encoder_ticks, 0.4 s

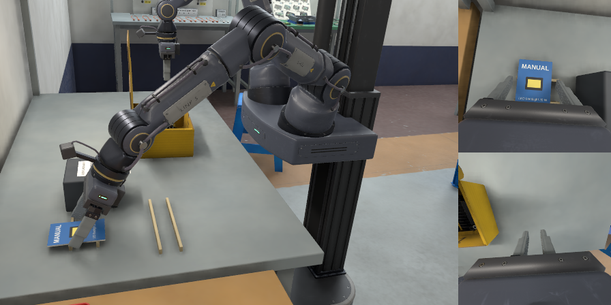R joints -20 20 -32 112 -12 48 2, 403 -282 139, 0 0 -100, -8 -100 0, 24. L joints 25 57 0 59 -8 29 -24, 687 439 27, 50 0 -87, 0 -100 0, 91. Torso joints 509. Base. Camera 622 1189 523, -28 -87 -41, -96 28 6
1821,2278,1681,3318,1910,2596,2069,24,2327,2700,2047,2717,1960,2373,1770,91,509,0,0,2048

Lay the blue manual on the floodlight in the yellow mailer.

1821,2278,1681,3318,1910,2596,2069,24,2328,2700,2047,2718,1960,2372,1769,72,509,0,0,2048
